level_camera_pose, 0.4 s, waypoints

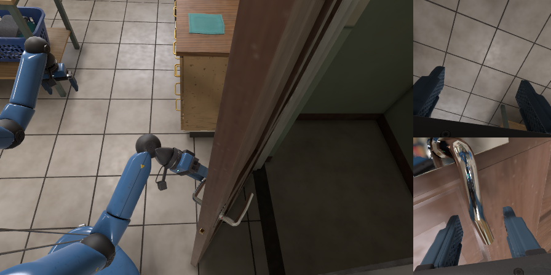R 66 808 343, 85 48 -23, -42 87 26, 54. L -546 891 766, 1 100 4, -97 2 -22, 94. Camera 1828, 6 85 52, 100 -7 0
R516702336585548477458587526054 L363723442501600504403502478094

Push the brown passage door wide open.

R501697338579561487445578530054
